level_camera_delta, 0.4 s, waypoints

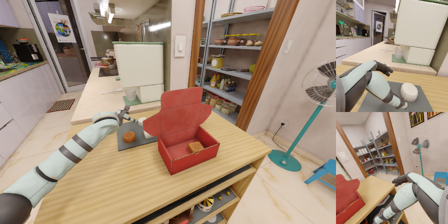R 412 190 82, -67 46 58, 67 3 74, 81, tips 13 -10 103, 18 89 104, 3 90 105. L -185 336 538, 53 58 62, 71 8 -70, 74, tips 12 4 104, 18 -83 106, 3 -82 105. Base. Camera 434, 1 49 87, 100 -1 0

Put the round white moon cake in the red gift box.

R500500500 L510526533500496495499t500500501m500500500 B500500500
